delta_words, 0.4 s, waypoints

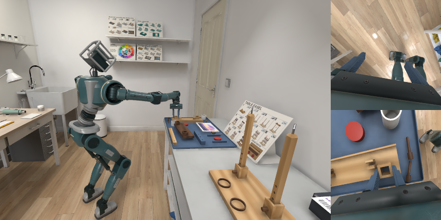R 114 476 1444, 2 97 -26, -99 0 -10, 34. L -588 379 1757, 0 100 0, 74 0 -67, 110. Base. Camera 514, 1 28 96, 100 -3 0

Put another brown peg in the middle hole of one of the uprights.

R right 1 tipaway 0 close 33 L right 0 B500500500
